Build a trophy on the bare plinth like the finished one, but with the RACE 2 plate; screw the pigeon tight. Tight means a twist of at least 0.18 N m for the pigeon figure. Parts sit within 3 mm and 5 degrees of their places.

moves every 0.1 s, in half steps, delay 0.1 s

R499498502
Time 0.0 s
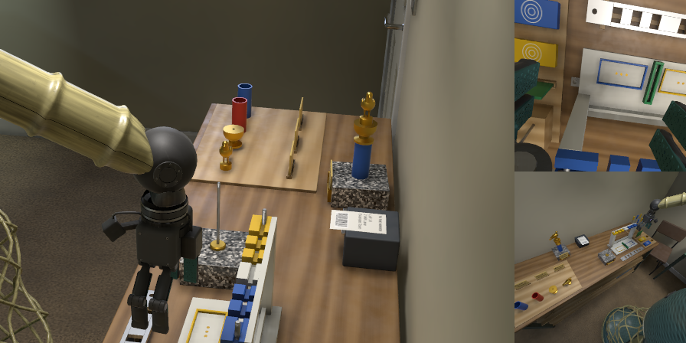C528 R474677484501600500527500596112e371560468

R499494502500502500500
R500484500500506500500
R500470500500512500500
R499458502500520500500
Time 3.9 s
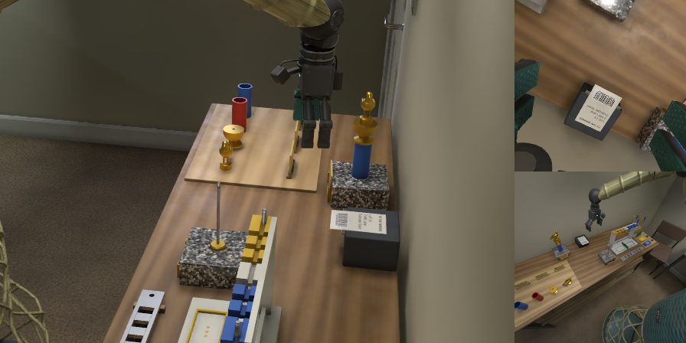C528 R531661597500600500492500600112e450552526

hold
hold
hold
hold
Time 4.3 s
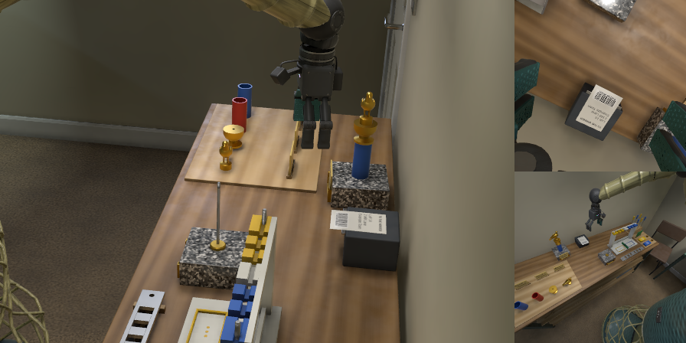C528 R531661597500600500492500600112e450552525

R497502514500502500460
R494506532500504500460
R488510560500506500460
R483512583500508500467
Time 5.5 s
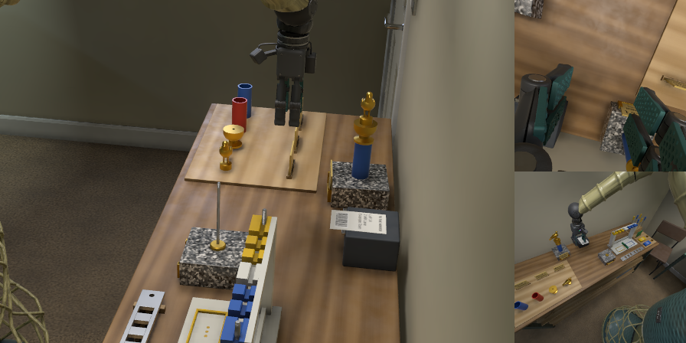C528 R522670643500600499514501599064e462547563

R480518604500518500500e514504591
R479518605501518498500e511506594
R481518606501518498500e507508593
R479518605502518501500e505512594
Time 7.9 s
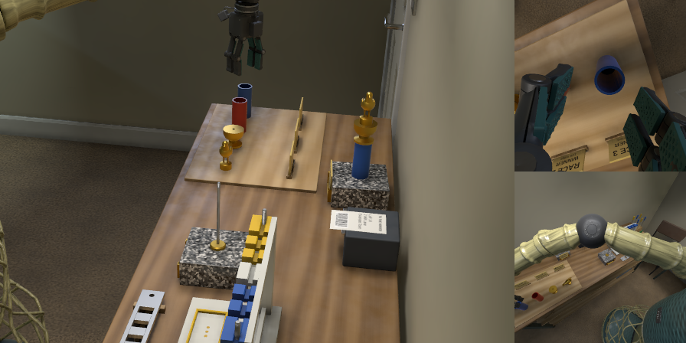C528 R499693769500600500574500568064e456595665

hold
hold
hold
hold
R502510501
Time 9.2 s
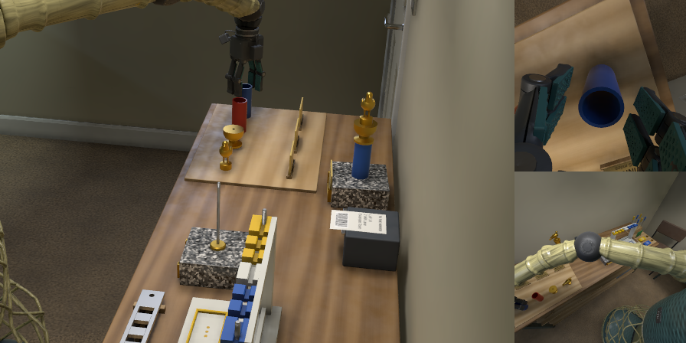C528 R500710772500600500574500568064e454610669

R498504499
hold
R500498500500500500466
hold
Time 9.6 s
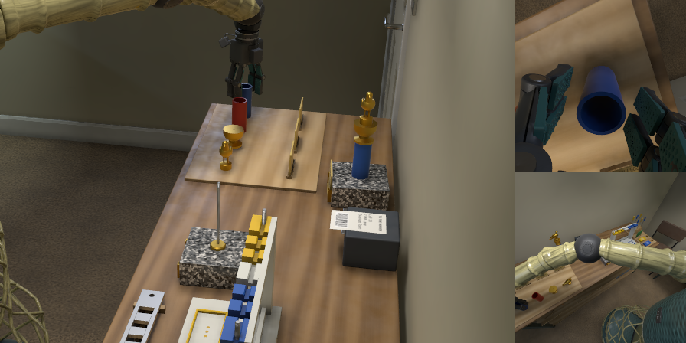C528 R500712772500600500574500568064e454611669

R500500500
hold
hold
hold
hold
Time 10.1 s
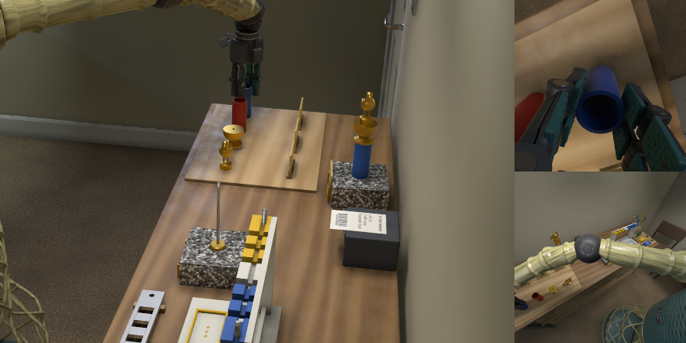C528 R500712772500600500574500568037e454611669

R500500500500500500490
hold
hold
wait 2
R500486500
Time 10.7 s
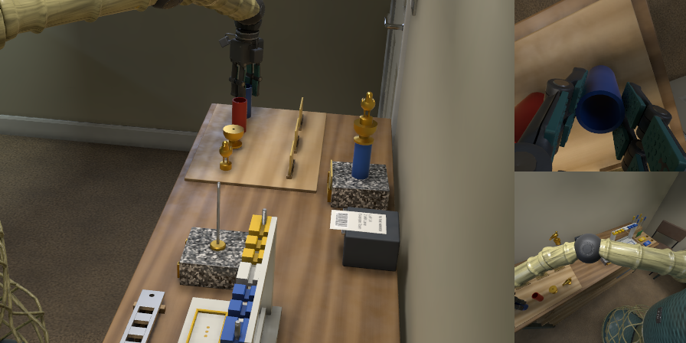C528 R500712772500600500574500568037e454611669

R501468498
R500440494500502500500e503446486
R499418485500506500500
R499404470500508500500
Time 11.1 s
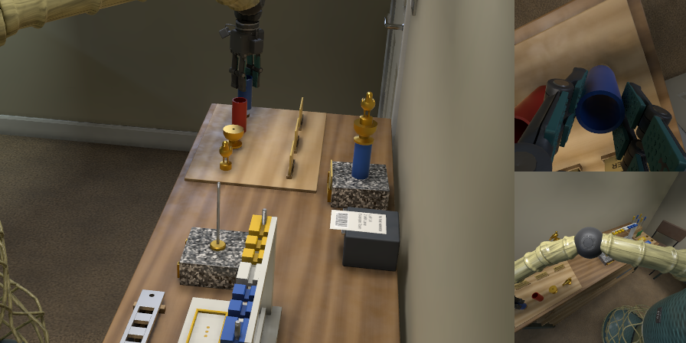C528 R500703771500600500574500567037e455605668

R497406452499508502500
R496418432499510502500
R495432417499510502500e522404421
R494446404499510502500e520408415
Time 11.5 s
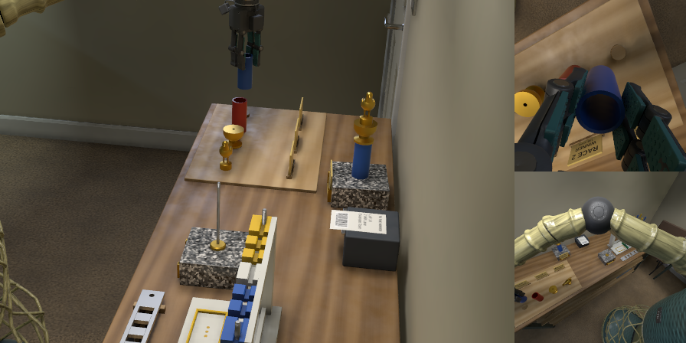C528 R499684759501600500579499562037e459585656

R494460397499510502500
R495472395499510502500
R496480393499512502500
R495482391497512501500e508442413
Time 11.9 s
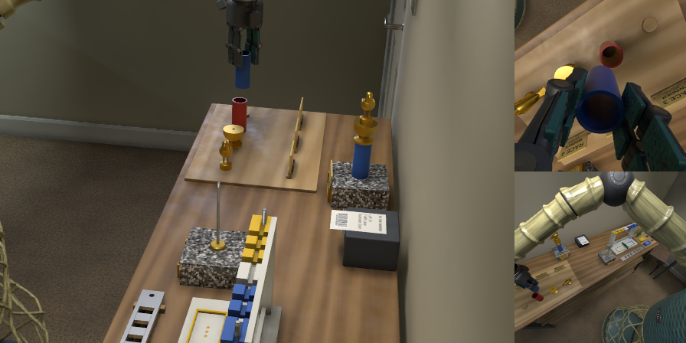C528 R498676737501600501583499555037e464567637

R493482390497512501500e502444415
R492482392499512502500e501450415
R495484391499512502500e498454411
R495484391499512502500e495456412
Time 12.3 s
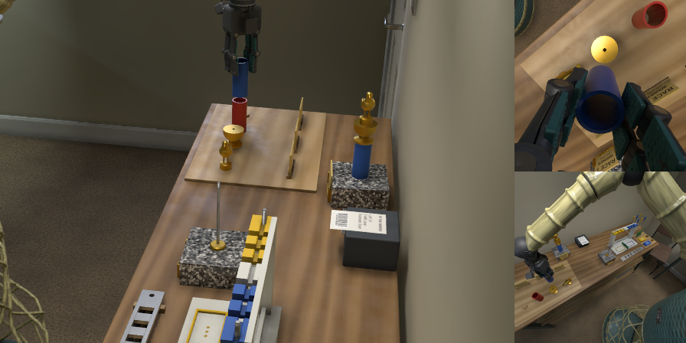C528 R496672713501600501588499548037e465554617

R495484391497514501500
R495482391497514501500
R494482393499512502500
R495482391499512502500e480466411
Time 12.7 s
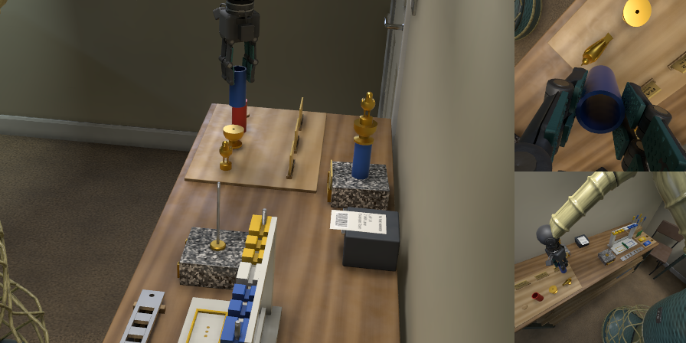C528 R495668689500600501592500539037e463545597

R495484391497512501500
R494482393498512499500
R494482393498512499500
R494482393499512502500e470478409
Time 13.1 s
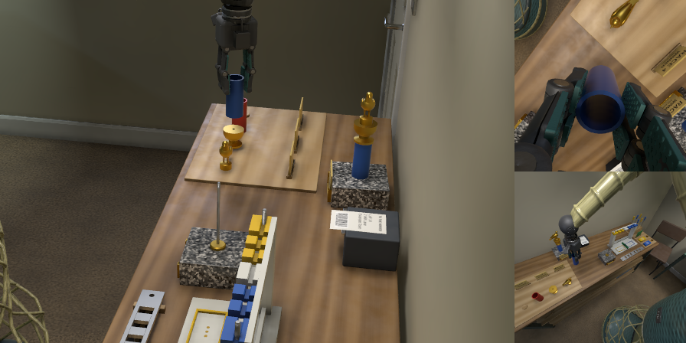C528 R494664665501600501595499530037e458538577

R495484391499512502500
R495484391497512501500
R494482393498512499500
R496482393498512499500e454490412
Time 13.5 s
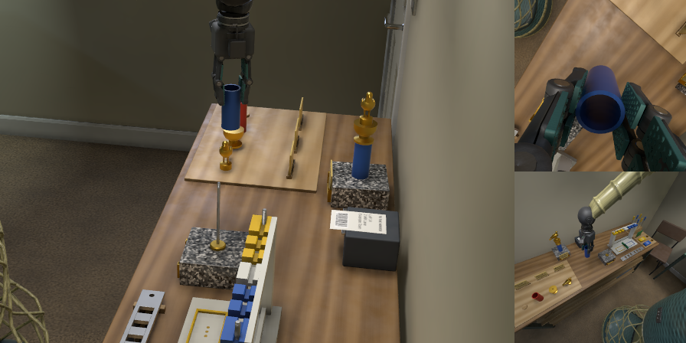C528 R492661641500600501598500521037e451534556

R495482391497512501500e453492411
R494482393497510501500e451498409
R496484393498510499500e449504410
R495486395497510501500e447508414
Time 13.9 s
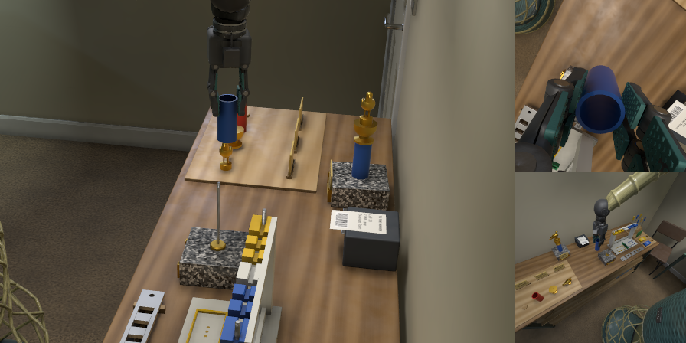C528 R491657618500600501599500513037e440533535

R495488400497508501500e448510418
R495492412498506499500e454512431
R496498426498506499500e459514444
R497504441497506501500e471512459
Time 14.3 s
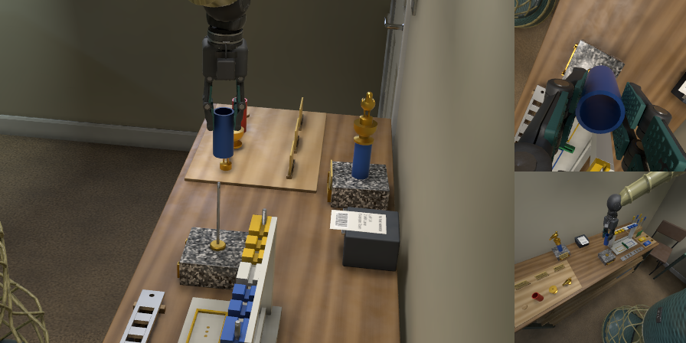C528 R490655597500600501600500508037e429536516

R498508454497504501500
R500510472
R501510487
hold
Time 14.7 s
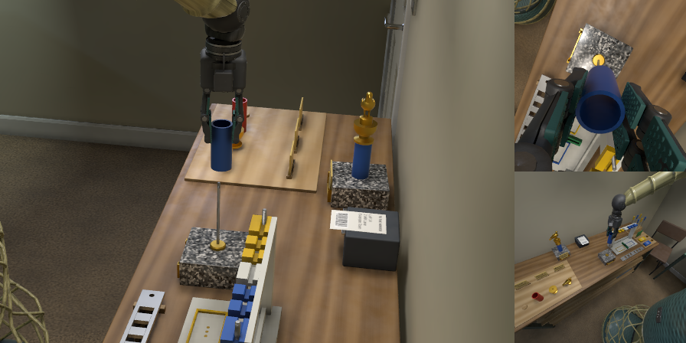C528 R490657588500600500600500505037e424538509

R499500502
hold
hold
hold
hold
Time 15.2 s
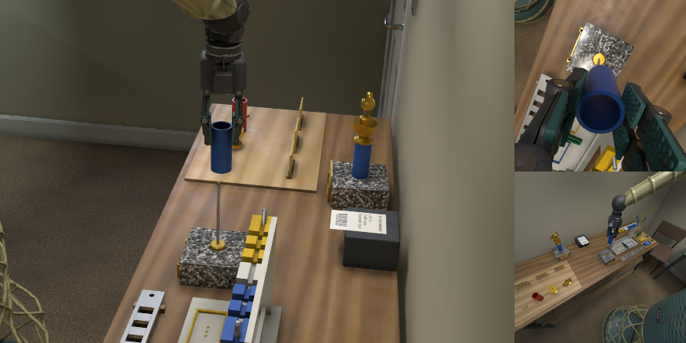C528 R490657588500600500600500505037e424539509

hold
R501512498
R500528496
R500552496501500503500
R501574498500500504500
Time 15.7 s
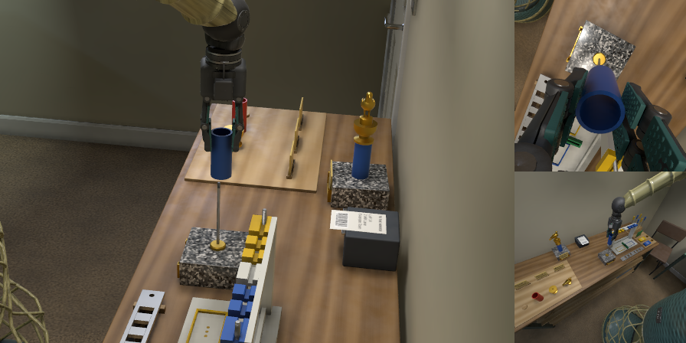C528 R490662588500600500600500505037e425540509

R500588500
R499590502e546526524
R497590501e548526527
R497586501
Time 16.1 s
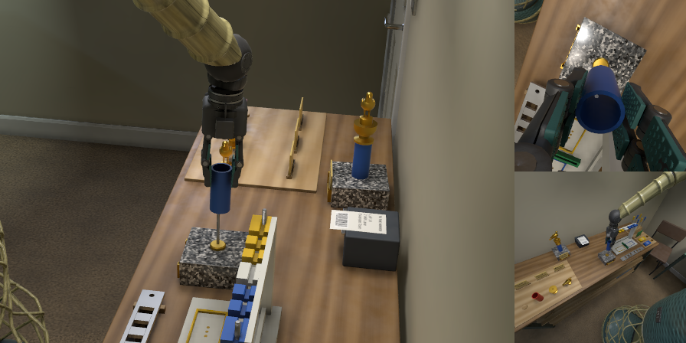C528 R490681587497600500600503505037e435546513

R500572500
R500556500
R497540501
R497528501
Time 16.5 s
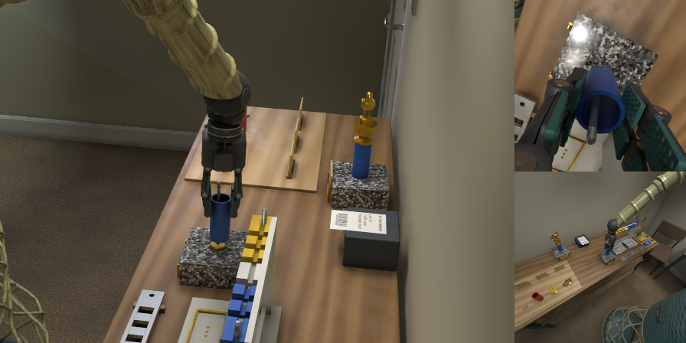C528 R490697587498600500600502505037e444552518

R499522502
R497520501
R500512500
R502506501
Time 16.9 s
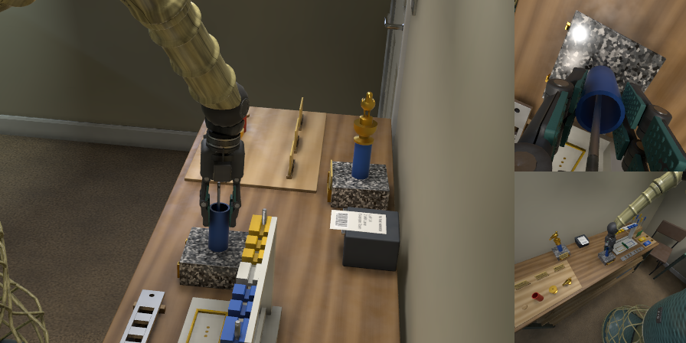C528 R489701587498600500600502505037e447555519

hold
hold
R502506501500500500519
hold
hold
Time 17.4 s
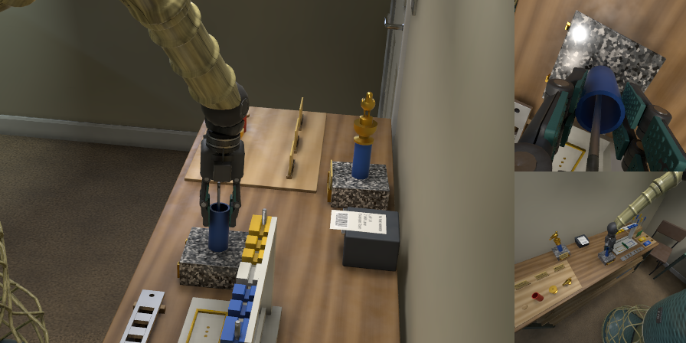C528 R489701587498600500600502505037e447555519

hold
hold
hold
R499492502
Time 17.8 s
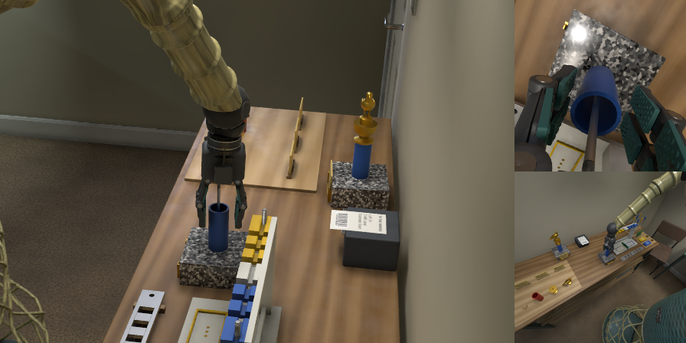C528 R490702587498600500600502505056e448555520

R500480500
R500460504
R502438511500502500500
R509434533
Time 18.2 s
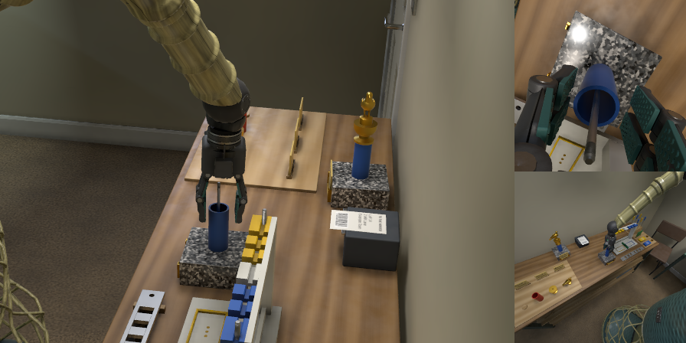C528 R490697588498600500600502505056e445553518

R518444560500502500500e506470541
R526464583500504500500
R529484597
R530498599500504500472
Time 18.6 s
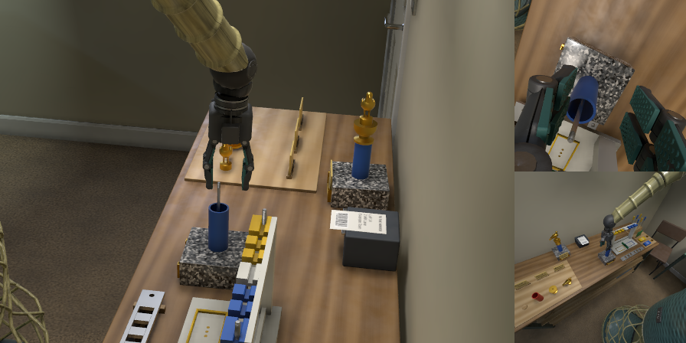C528 R494685599498600500600502503056e446547525

R532506600500504500500
R532512600501504498500
R532514602501504498500e545510594
R530514601501504498500e541512595
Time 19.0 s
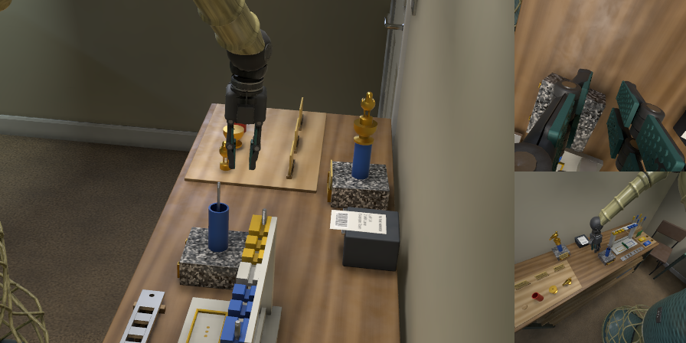C528 R501686621498600500600502500028e457548545

R530514601501504498500e536518591
R532516600501506498500e533524588
R533516598503506499500e532526585
R530516599503504499500
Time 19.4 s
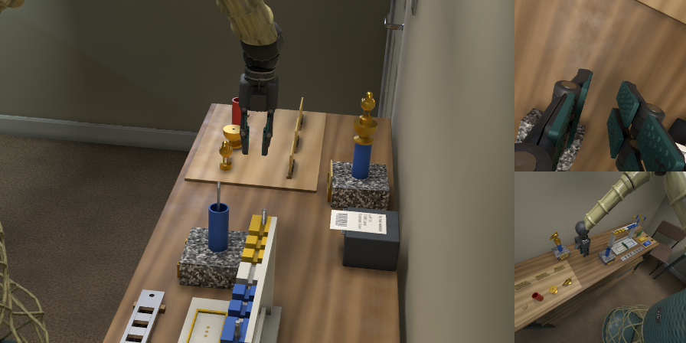C528 R507689644498600499600502496028e465552566

R532514600501504498500
R532516600501504498500
R532516600501506498500
R531516598501506498500e512534586
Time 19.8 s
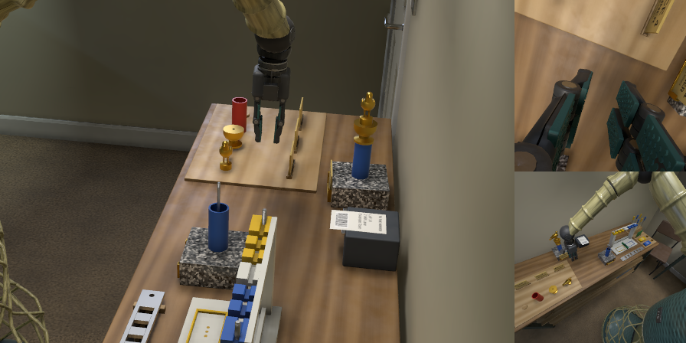C528 R514692666498600499600502493028e471559585

R533514598501504498500
R532514600501504498500
R530516599501504498500
R532516600501504496500
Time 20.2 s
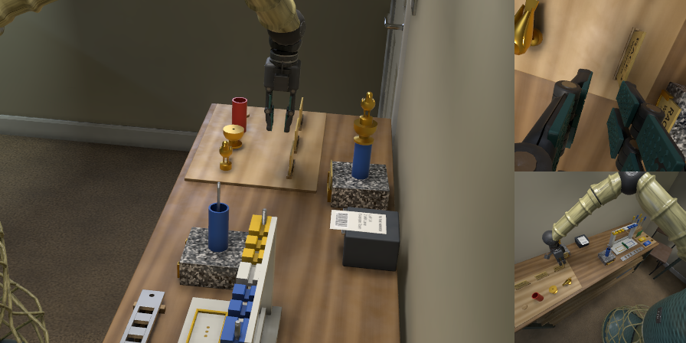C528 R521695688498600499599501489028e474568603

R533516598501504496500e499552585
R531518598501504498500e495556586
R530522595e492564587
R528524584501502498500
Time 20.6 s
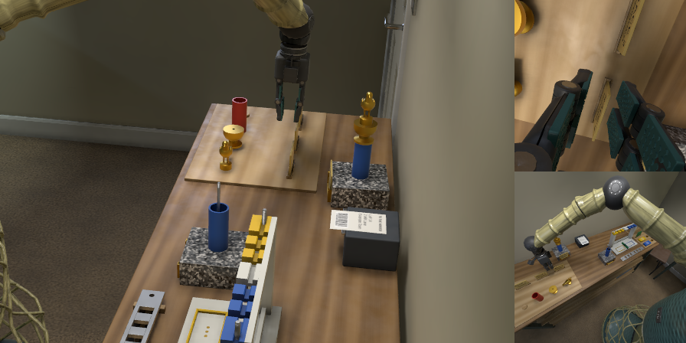C528 R528699710499600499599501486028e474580623

R522524566501502496500
R516522542501502496500
R509520523
R505514508
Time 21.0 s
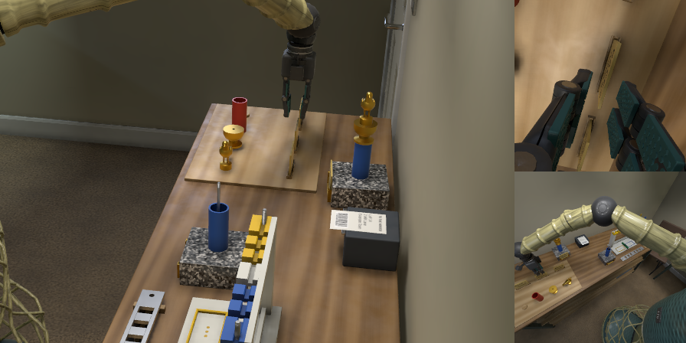C528 R532704725499600500599500485028e472593636

hold
hold
R501498498
hold
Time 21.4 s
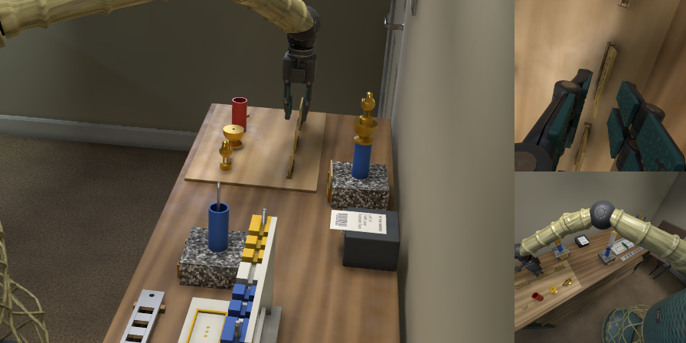C528 R533706726500600500599500485028e472595638

hold
R501508503
R503518503
R505532504500498500500
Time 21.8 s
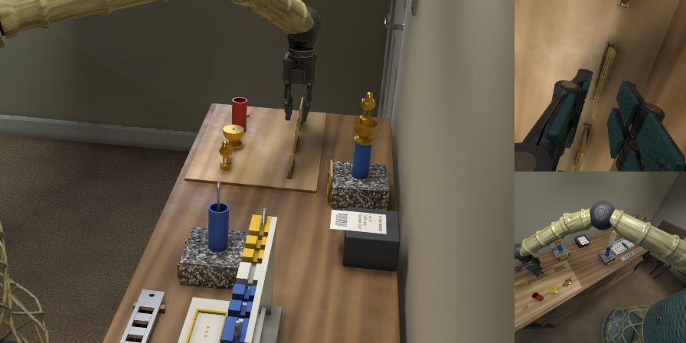C528 R533707726500600500599500485028e472596638

R507538505500496500500
R503534503
R501520503
R498510499
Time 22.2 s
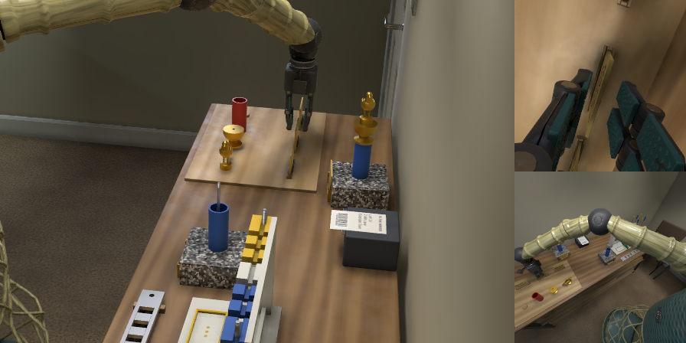C528 R535714727500600500599500487028e472603640

hold
hold
R500498500500500500472
hold
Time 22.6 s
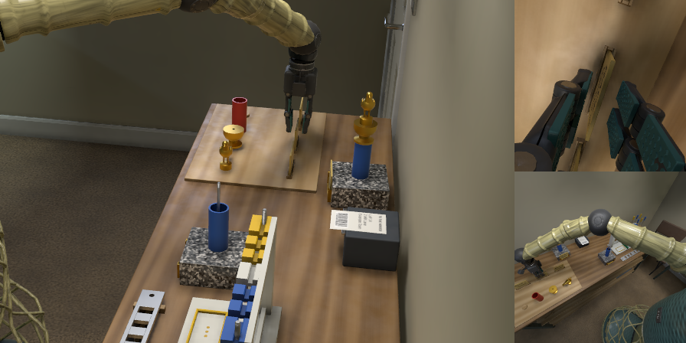C528 R535715727500600500599500487028e472604640

hold
hold
hold
hold
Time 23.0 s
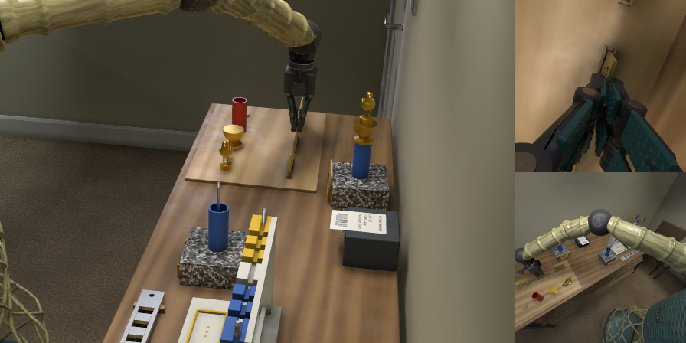C528 R535715727500600500599500487003e472603640

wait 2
R500486500
R500468500
R499442497e498456493
R495424492e498438484
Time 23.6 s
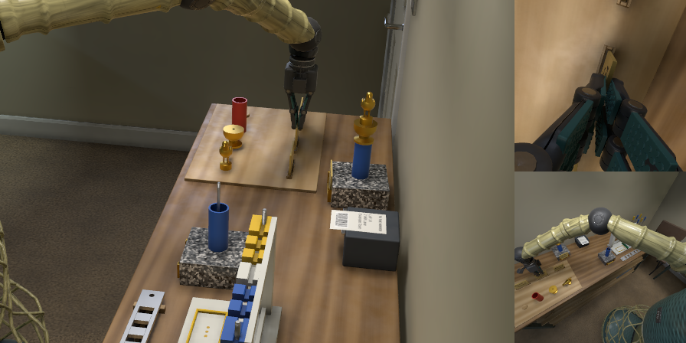C528 R535712727500600500599500487003e472601639

R490408477e500422466
R483406461e500412451
R475416441
R466434427
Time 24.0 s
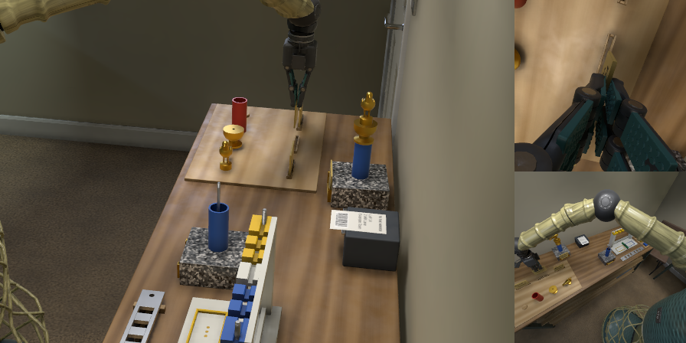C528 R532693722501600500599499487003e472584632

R460456414
R458474407
R456488402e494440416
R454496401e492446420
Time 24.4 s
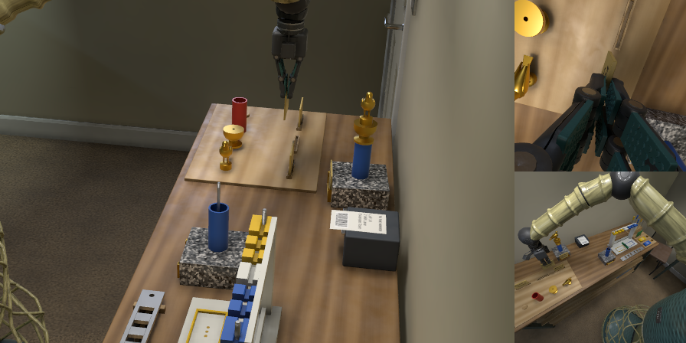C528 R524683704501600500599499487003e471566614

R454500401e490454419
R454502401e489460423
R455504399e487462422
R456502402e484464423
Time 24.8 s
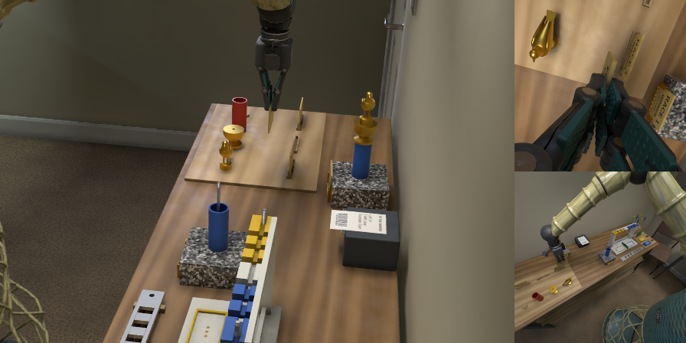C528 R514683683501600500599499487003e469555596

R454504401e482468425
R454502401e478470423
R456500402499498502500e477472425
R456502402
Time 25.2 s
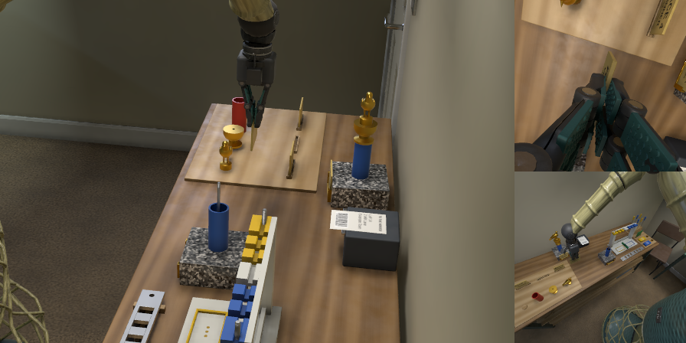C528 R505683661501600500599499487003e464547579

R456504402
R455502404
R455500404
R455502404e463480428
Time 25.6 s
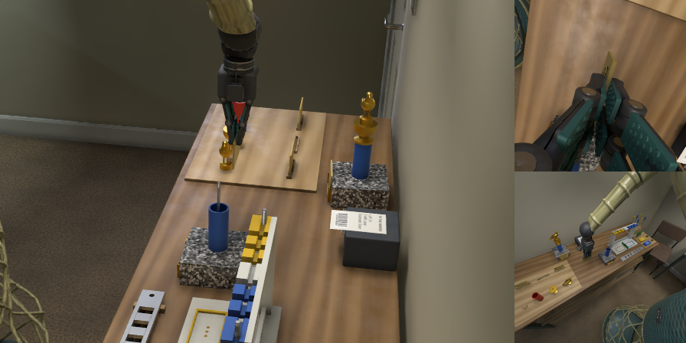C528 R495684639500600501599500487003e458542562

R456502402e461480429
R455502404
R455506404
R455512404
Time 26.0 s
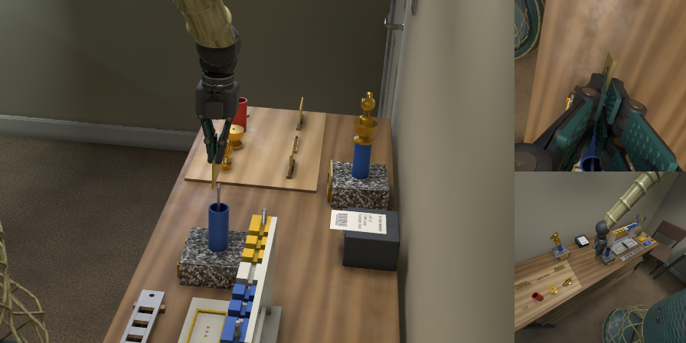C528 R485684618500600501599500487003e450538545

R458520409
R462528415
R470536433
R478540451
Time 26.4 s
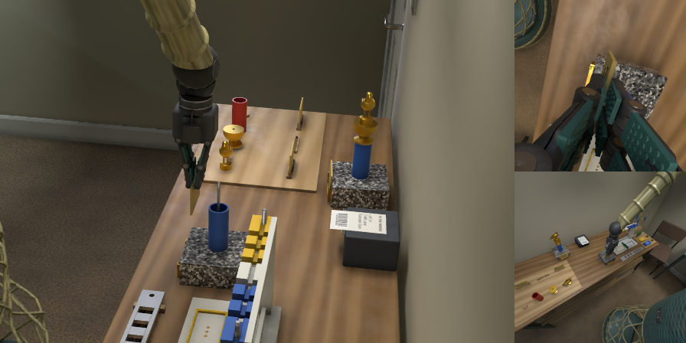C528 R476689598500600501599500487003e442539529

R486542469e511510504
R491538484
R496528494
R499516497
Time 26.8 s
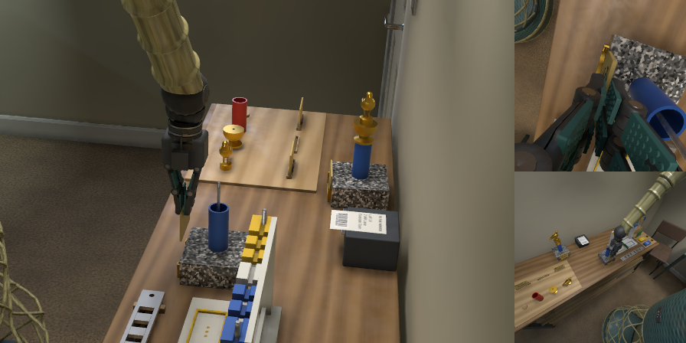C528 R472698590500600500599500487003e443542528

hold
hold
hold
R499500502
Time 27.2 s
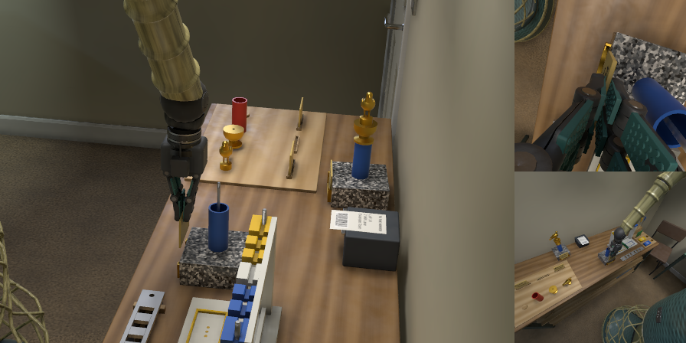C528 R472700589500600500599500487003e445543529

hold
hold
hold
R497510501499500497500
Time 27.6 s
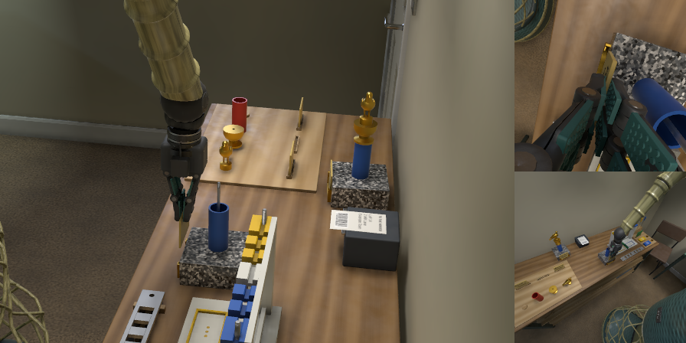C528 R472700589500600500599500487003e445543529

R495520502
R497526503
R502528501
R504526500
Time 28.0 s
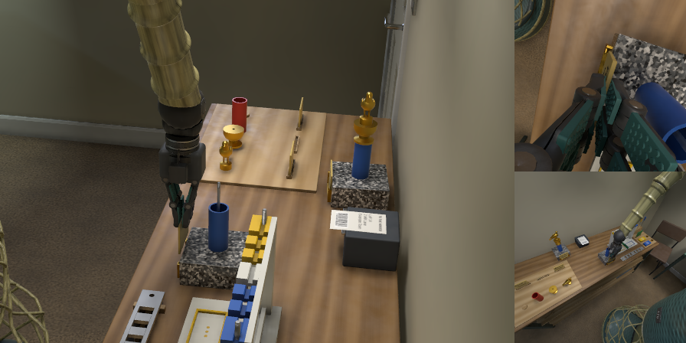C528 R472705590501600499599499487003e448544532

R502520501
R500518500
R499518502
R499524502
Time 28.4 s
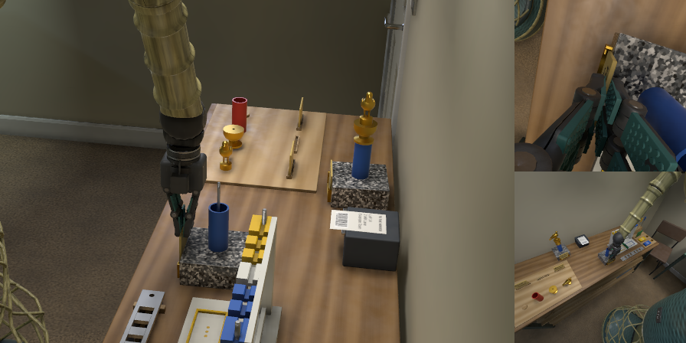C528 R472710589501600499599499487003e451547534

R500530500
R500528500
R499520502
R499510502
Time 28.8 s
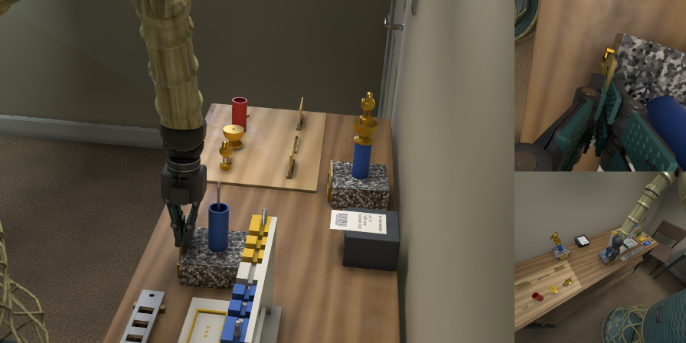C528 R472716589501600499599499487003e455552536

hold
hold
R497504501500500500512
hold
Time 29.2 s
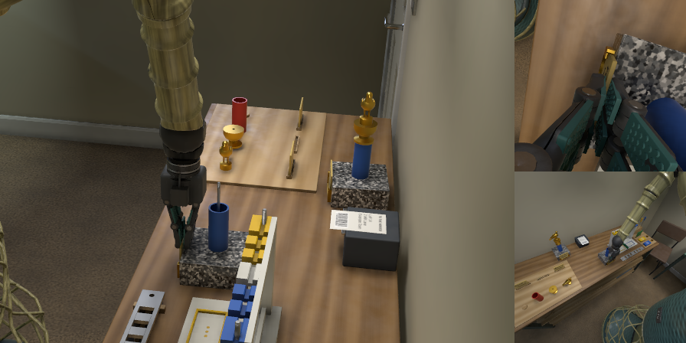C528 R472716589501600499599499488004e456552536

R500502500
hold
R500494500
R500482500
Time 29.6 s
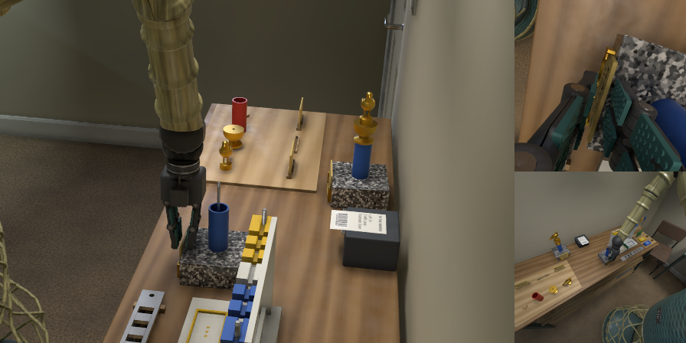C528 R472716589501600499599499488018e456553536

R502462507
R503440520
R506434545
R511442573
